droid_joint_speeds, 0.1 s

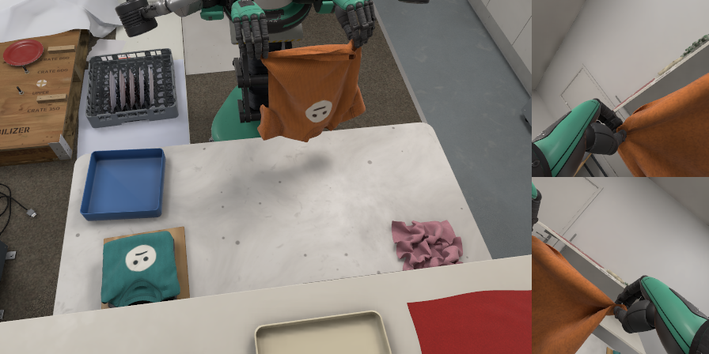R joints 120 47 -65 120 42 -77 63, 585 -82 425, 69 11 -71, 70 11 70, 0, tips 18 48 121, 20 62 126, 4 54 124, -13 52 121, -28 54 109. L joints 133 47 -77 122 39 -98 74, 568 153 427, 68 18 -71, -69 -17 -71, 0, tips 16 -48 121, 18 -61 127, 3 -53 125, -12 -48 122, -27 -50 110. Torso joints 123. Base. Camera 1355 -171 1093, -53 7 -85, 11 99 2

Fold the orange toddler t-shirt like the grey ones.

[0.00, 0.00, 0.00, 0.00, 0.00, 0.00, 0.00, 1.00, 0.000, 0.000, 0.000, 0.000, 0.000, 0.000, 0.000, 0.000, 0.000, 0.000, 0.000, 0.000, 0.000, 0.000, 0.000, 0.00, 0.00, 0.00, 0.00, 0.00, 0.00, 0.00, 1.00, 0.000, 0.000, 0.000, 0.000, 0.000, 0.000, 0.000, 0.000, 0.000, 0.000, 0.000, 0.000, 0.000, 0.000, 0.000, 0.000, 0.000, 0.000, 0.00]
